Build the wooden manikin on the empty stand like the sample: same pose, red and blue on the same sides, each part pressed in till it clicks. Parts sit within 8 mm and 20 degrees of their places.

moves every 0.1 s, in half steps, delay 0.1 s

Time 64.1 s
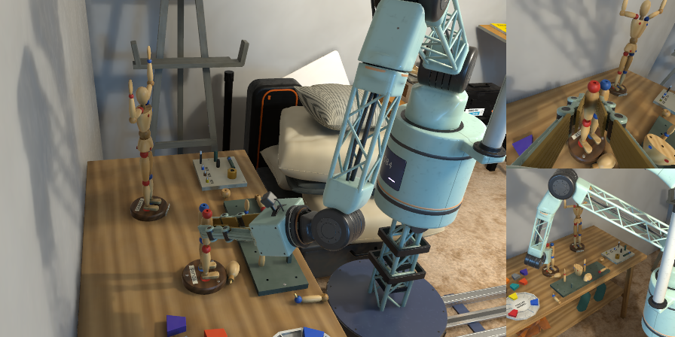C530 R486675473422543546551498586026e574528467

R500516500
R500514500
R499518501
R499520501
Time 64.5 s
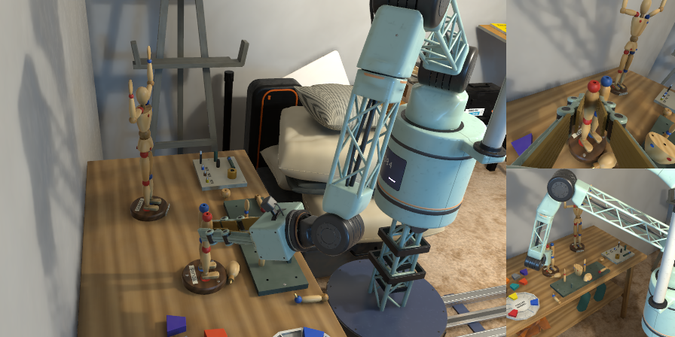C530 R486677473422542547551499586026e574530466

hold
R500518503
hold
hold
R499510501
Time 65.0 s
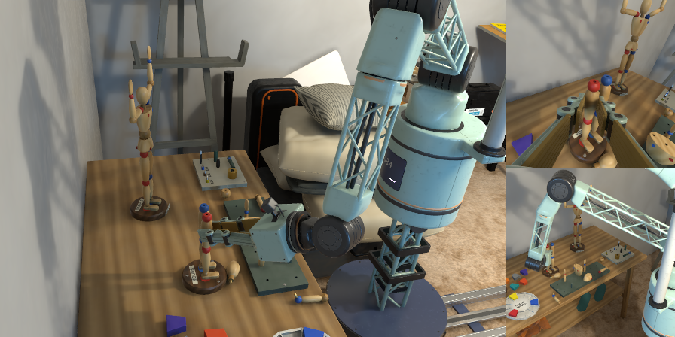C530 R486677473422541546550499586025e573531466

R499504501
R500500500
R500496500
R500496500
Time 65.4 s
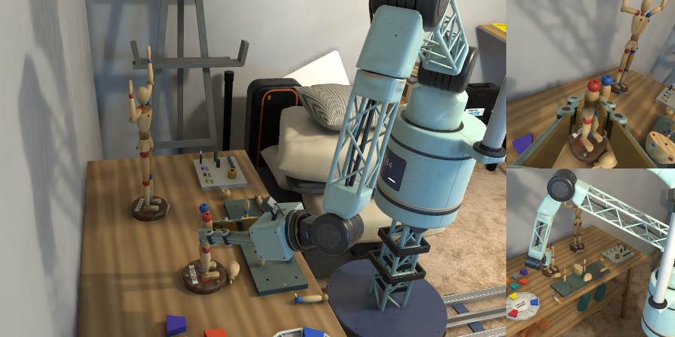C530 R486677473422543546551499586025e573530467

hold
hold
R500496500503500500518
hold
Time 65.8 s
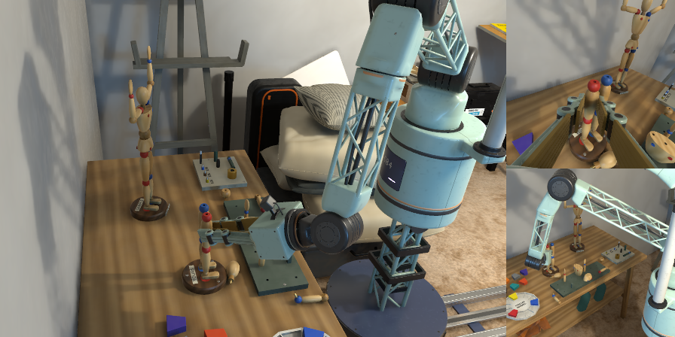C530 R486677473423543546551499586026e573529467

hold
hold
hold
hold
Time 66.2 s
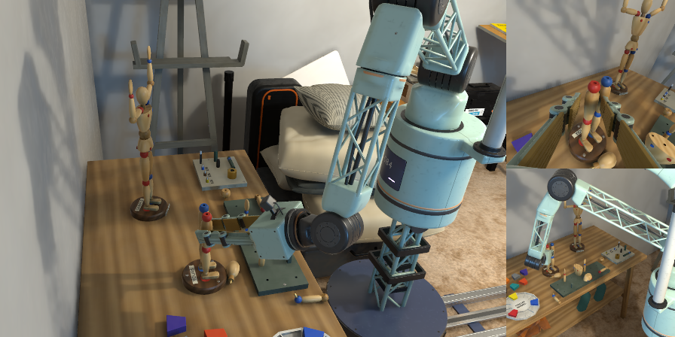C530 R486677473423543546551498586044e573529467

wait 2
R510486493500500500540
R520468484
R531452474499498499500
R535448473499496499500
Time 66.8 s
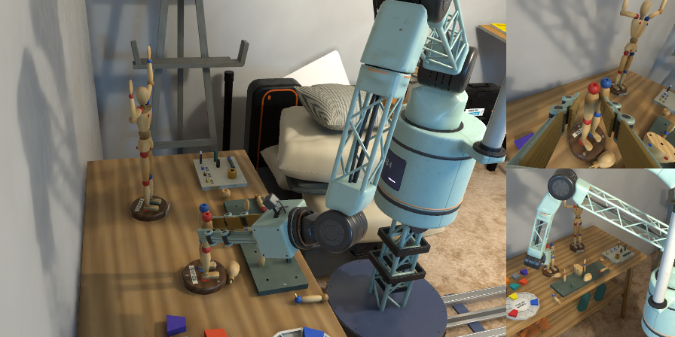C530 R488673471422543546550498586050e576527467

R536452483497486494500
R536466494495476488500
R535478511492472483500
R533490521494472479500
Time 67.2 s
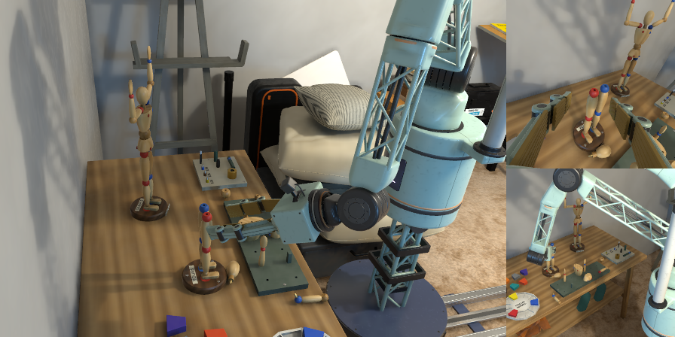C530 R496664467420547537541498591084e584513471

R533498532494474476500
R534504540493476471500
R533510548491478470500
R533516554493480469500
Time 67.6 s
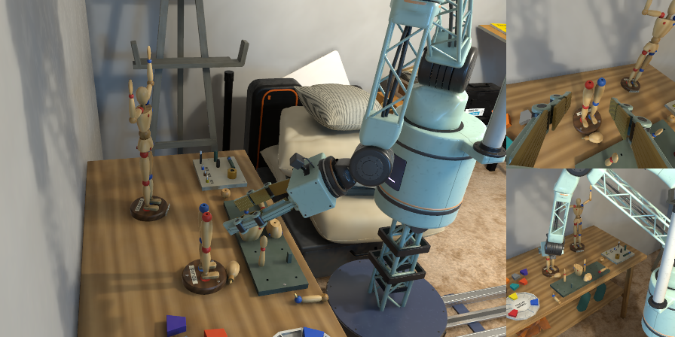C530 R503663473423561517520498598084e585497484

R534522558493482466500
R533524562492486464500
R533528565493486463500
R534532567495488462500
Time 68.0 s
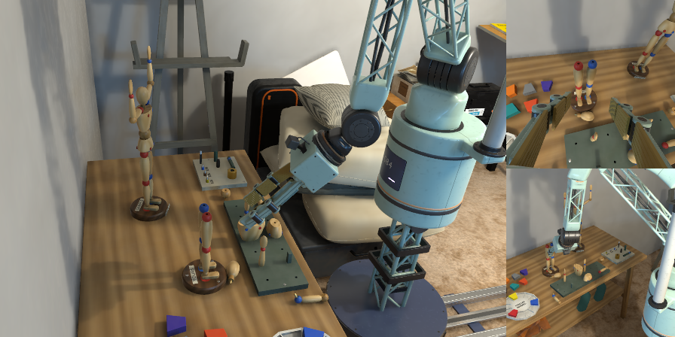C530 R511666485436577503506501600084e579486500

R532534571495490462500
R532536571497490462500
R531540572499490460500
R530542571499490460500
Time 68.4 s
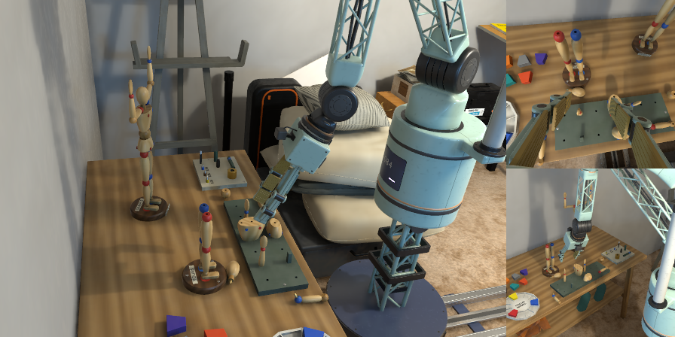C530 R518674500458591496498503600084e570481517

R528546572500488462500
R528548569504488463500
R527548565509486465500
R524550559509484465500
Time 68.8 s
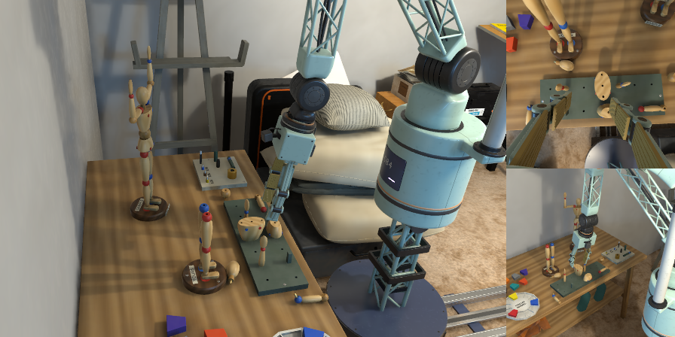C530 R525683515483598494490504599084e556483530

R519554550510484469500
R518554543511484474500
R513542529512486481500
R506530516509488486500
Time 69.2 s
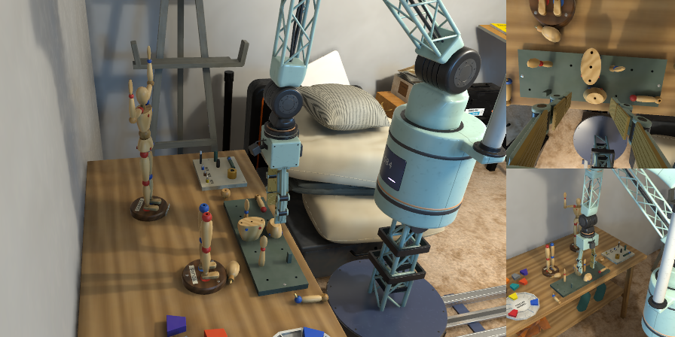C530 R530694525506600500478501598084e543493535

R503516503
hold
R500500500501500501500
hold
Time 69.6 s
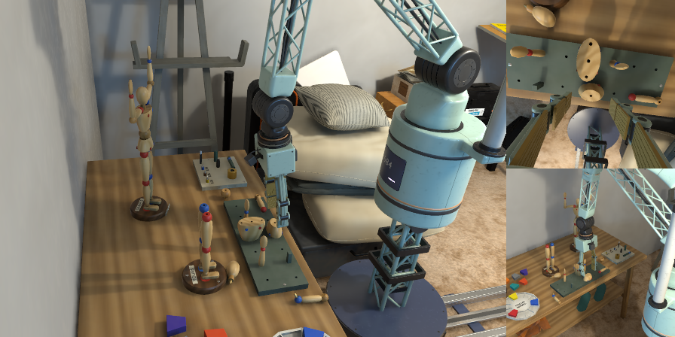C530 R531698528513599505473499596084e540498533

hold
R501516499
R501534499
R501546499
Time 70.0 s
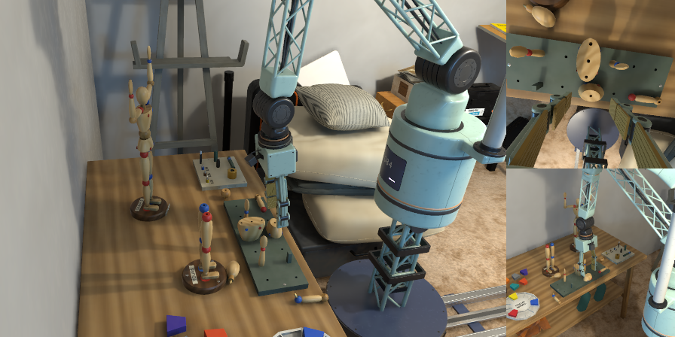C530 R531699528512599505472498596084e539499532

R503546500
R504544502
R503536503
R501520501
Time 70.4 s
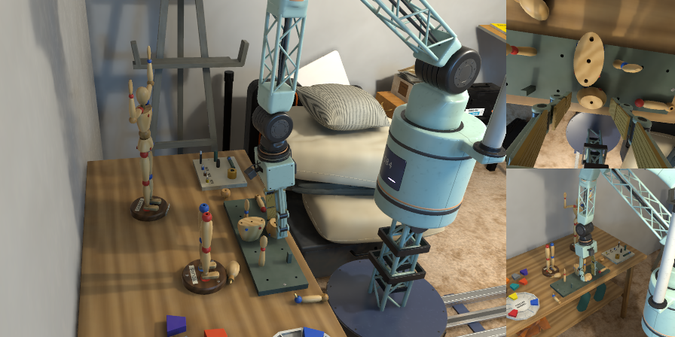C530 R531709528513599505473498596084e533508529

hold
hold
hold
R500500500500500500460
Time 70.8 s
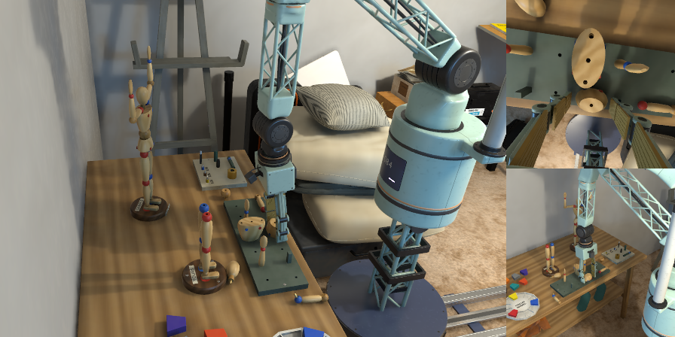C530 R531712528512599505473498596084e532510529

R500500500500500500460
R500500500500500500460
R500500500500500500460
R499500499500500500490
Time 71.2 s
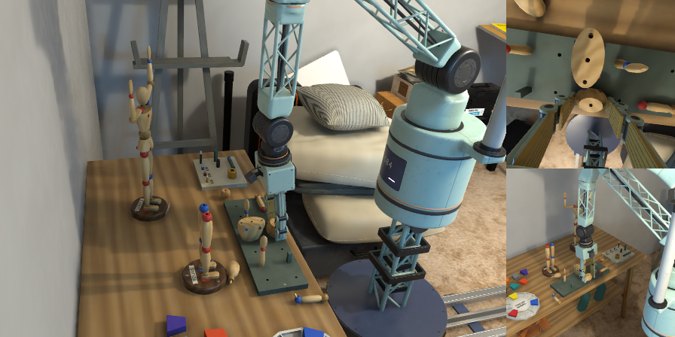C530 R531712528512599505473498596067e532510529

R500500500500500500490
R500500500500500500490
hold
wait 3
R500484500
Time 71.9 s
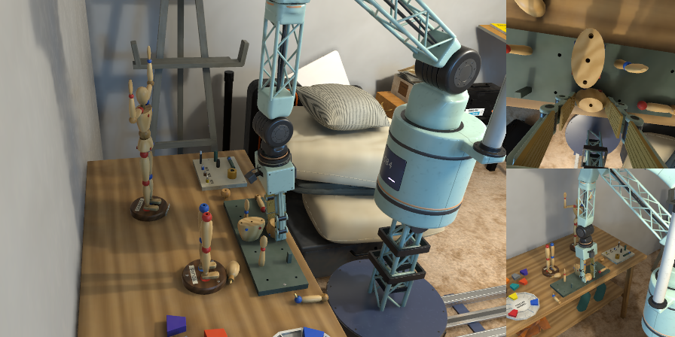C530 R531712528512599505473498596066e532510529

R500466500
R501450499497492500500
R497442497496484501500
R496434496494474503500
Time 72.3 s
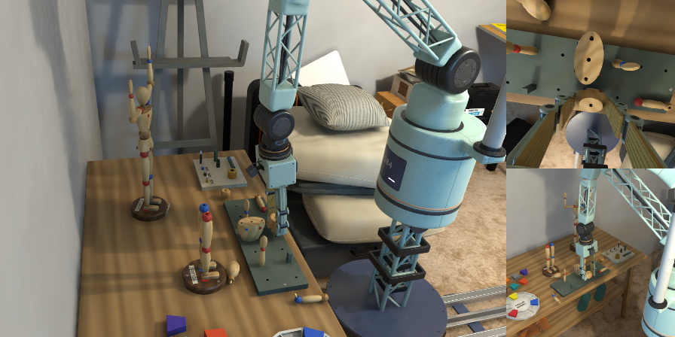C530 R531705528511599505470499595066e536504531

R497432494496468504500
R496434493496466504500
R493440490497466503500
R491446490496464501500
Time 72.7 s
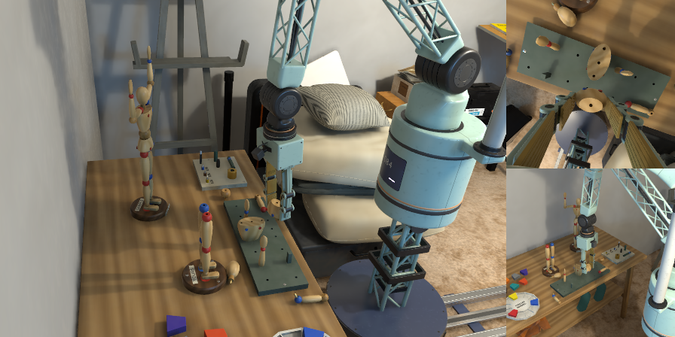C530 R531691526507600503450501586066e546491535

R491450487497464503500
R491452487496466504500
R491454487496466504500
R489456488497464503500
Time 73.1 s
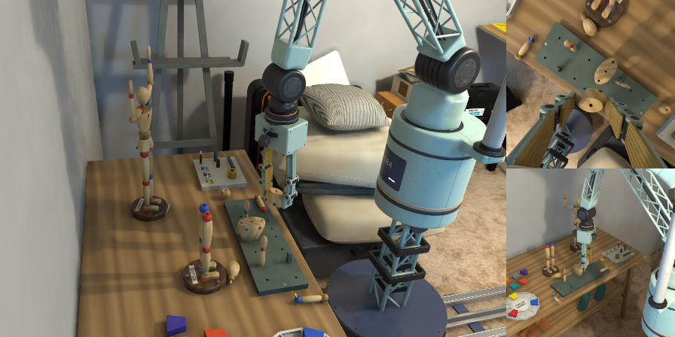C530 R529679524504600502428502570066e554481538

R486460485497464503500
R486462485498466504500
R485462484497464506500
R487464482497464506500
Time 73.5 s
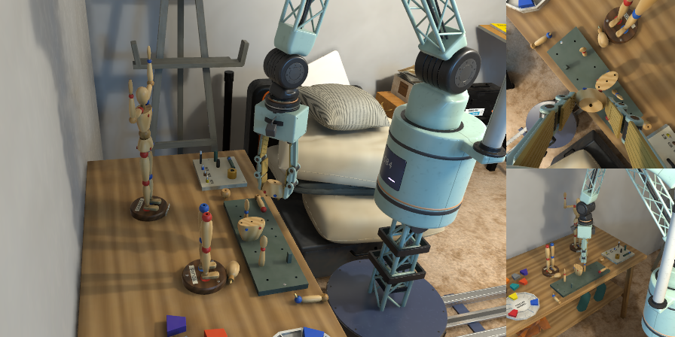C530 R526670521501600500412501548066e561475540

R485466481498466504500
R484468482498466504500
R484470482498464504500
R482470481498464504500
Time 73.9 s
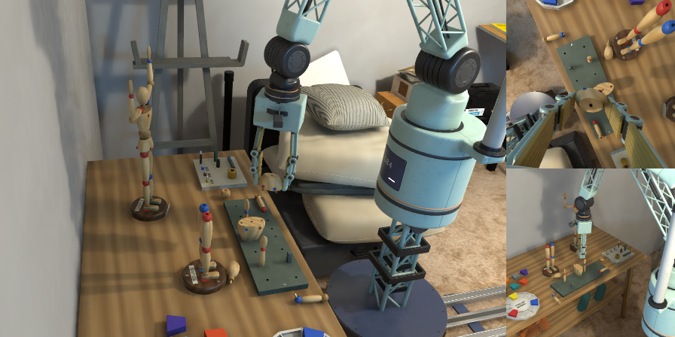C530 R523663517498600499403498522066e567470542

R481472479500466506500
R480472481500466506500
R478472479500464506500
R477474478500464506500
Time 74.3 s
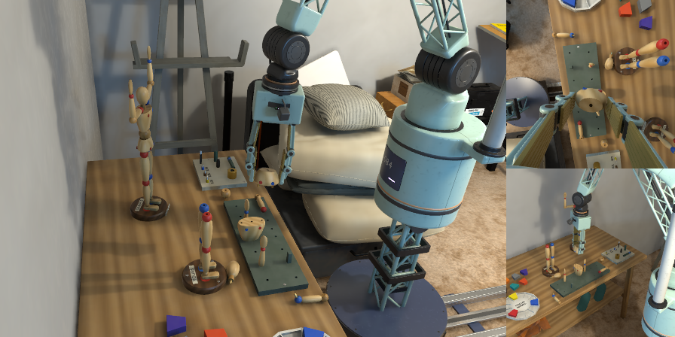C530 R519656513495600497400495495066e571467542

R477476478501464504500
R477478478501464504500
R475478476500466506500
R474480475500466506500
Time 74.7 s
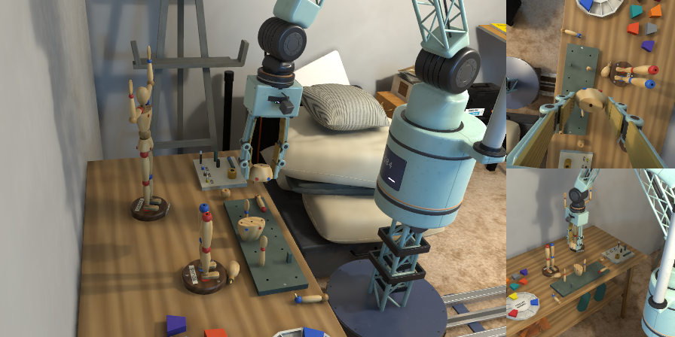C530 R514651508493600496406492468066e573466542

R473482476501464507500
R471482475503464506500
R471484475503466506500
R471484475501466507500
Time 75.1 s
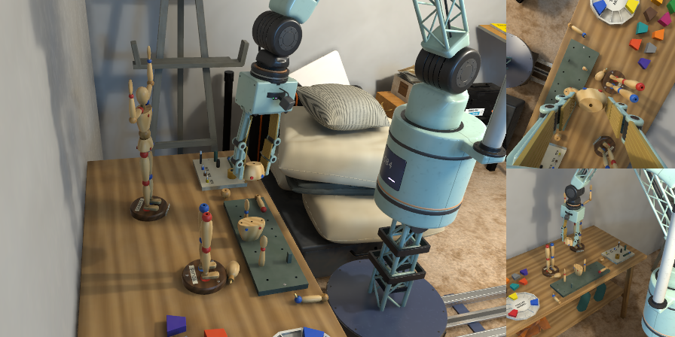C530 R508647503490599495418489443066e574466541

R470486476501464507500
R468486475503464506500
R469490472503466506500
R469492472503466506500
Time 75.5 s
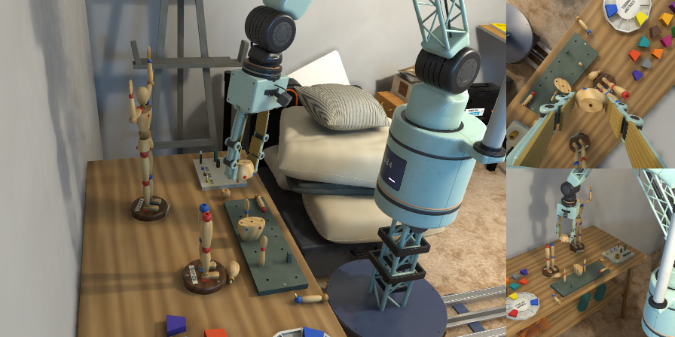C530 R502643497488599495437488423066e574467540

R468492475503464506500
R467494473504464504500
R467498473504466504500
R469500472504466504500
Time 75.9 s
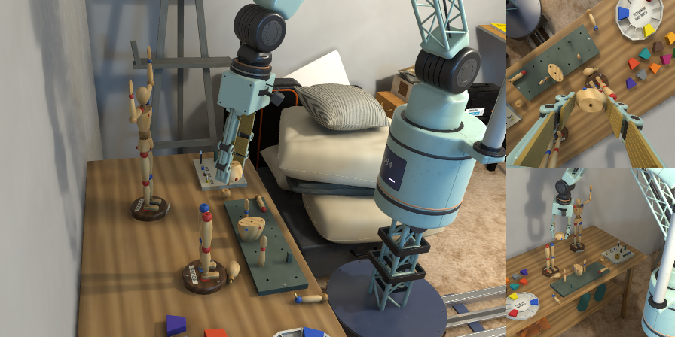C530 R495642491486599494460489409066e571469537

R468502475503464506500
R468504475504464504500
R470510476504466504500
R471516478506466503500
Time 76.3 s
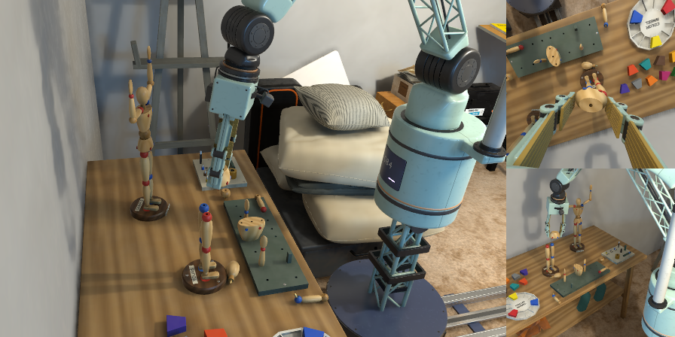C530 R488642485486599494487492401066e568473534

R474520481506466503500
R478524482506466503500
R484530485507468502500
R489530491506476500500
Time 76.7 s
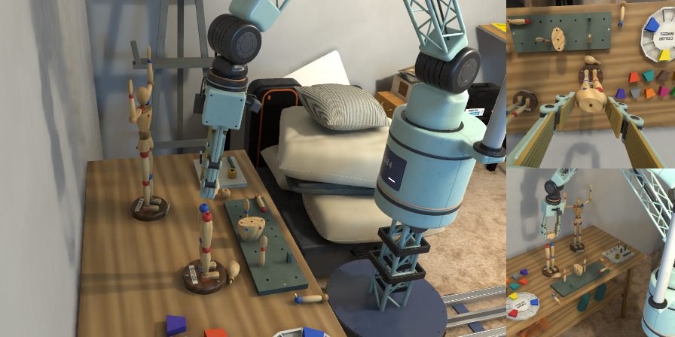C530 R482646481486599495513497401066e563478530

R494528497504482499500
R497516500
R500506500
hold
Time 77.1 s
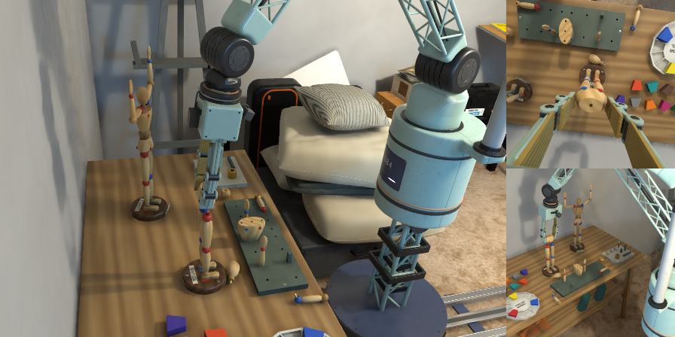C530 R480652479488599497527500404066e559483527

R500500500500498500500
hold
hold
R499506499
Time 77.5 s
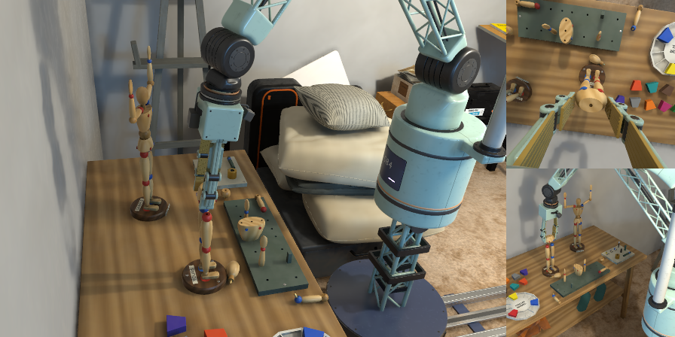C530 R480652480487599497528500404066e559483527

R499512499
R499516499
R500514500
R500514500
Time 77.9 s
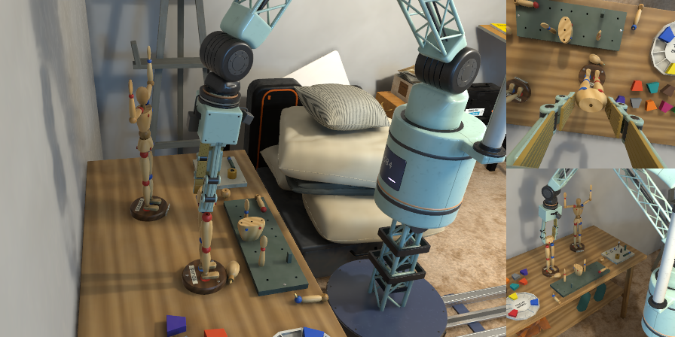C530 R480654479488599497527500404066e558484526

R500516500
R500516500
R500516500
R500516500
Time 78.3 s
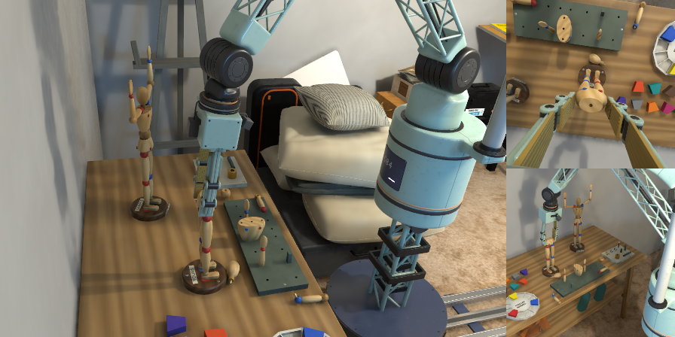C530 R480658479488599497527500404066e556486525

R500516500
R500522500
R500526500501500501500
hold
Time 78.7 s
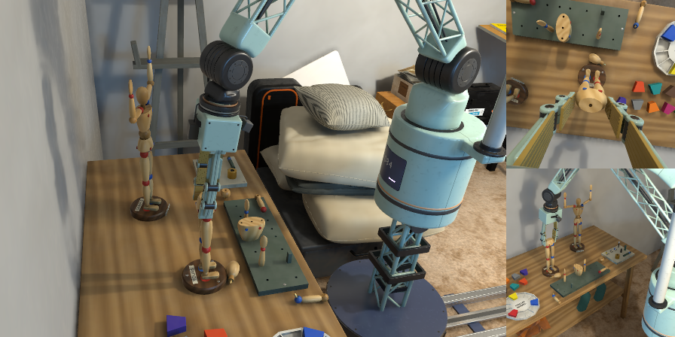C530 R480659479487599497527500404066e556487525

hold
hold
R500512500
R500504500
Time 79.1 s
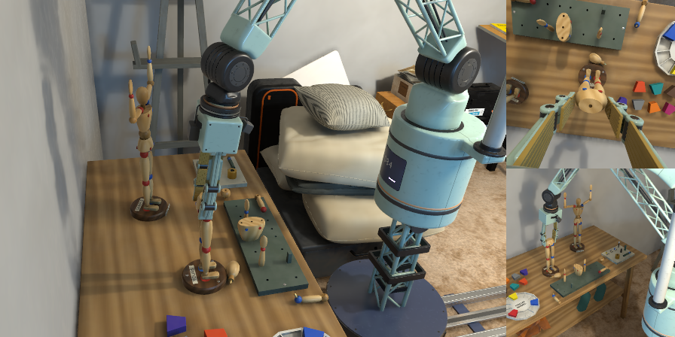C530 R480660479487599497528501404066e556487525

R500500500
R501494499
hold
hold
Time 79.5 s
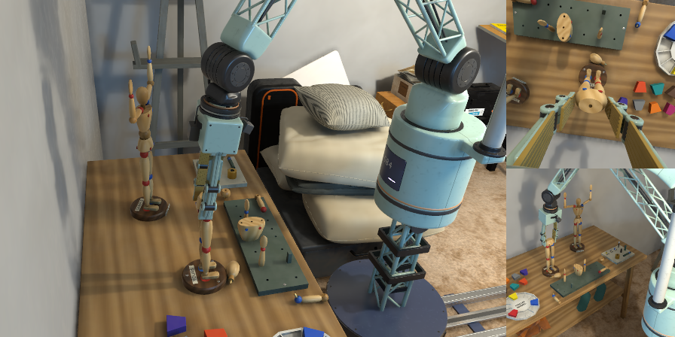C530 R480660479486599498527502404066e556487524

R500494500
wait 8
R500494500497500500516
hold
hold
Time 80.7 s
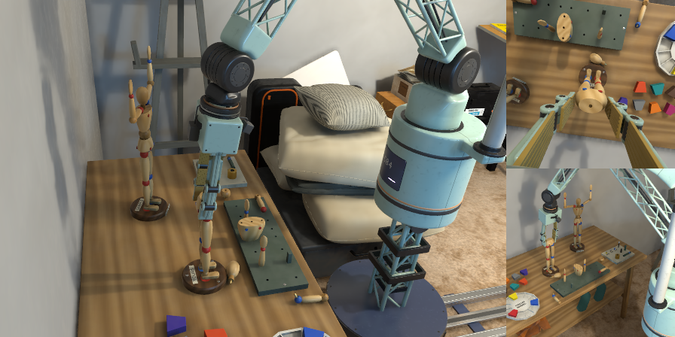C530 R480659479486599498528502404066e556487524

hold
R501502501
R503486500
R504466502
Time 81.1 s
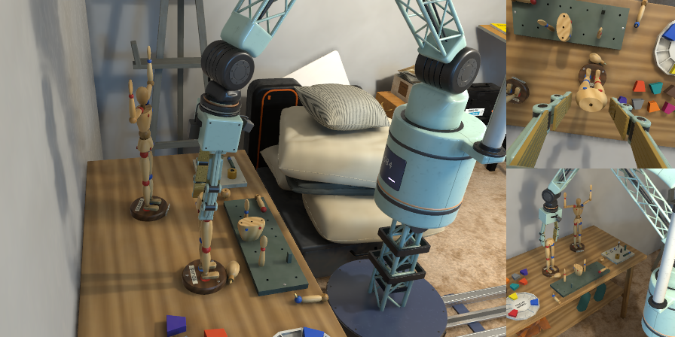C530 R480659479486599497528501404082e556486525

R504450502
R504446502
R503464500
hold
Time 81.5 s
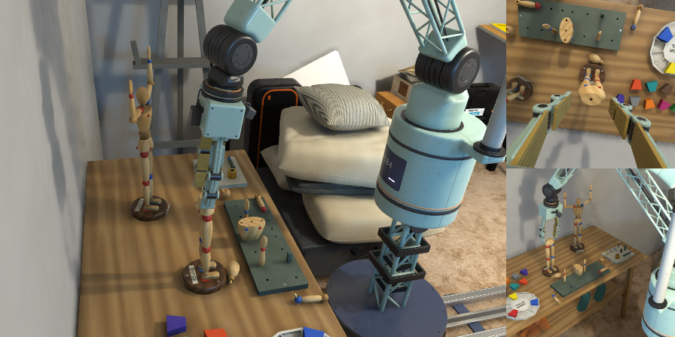C530 R481649480486599497528501404082e561481528

hold
hold
R503498506499506499469
R502498514494514497500
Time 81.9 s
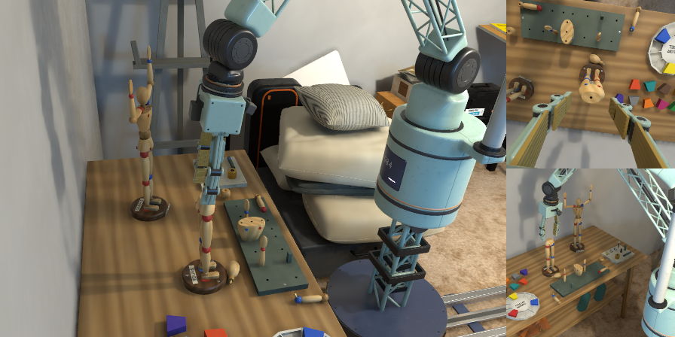C530 R481648479487599497528501404082e562480528

R503494530492522497500
R504492545490528498500
R506492557490532495500
R506490565490534495500
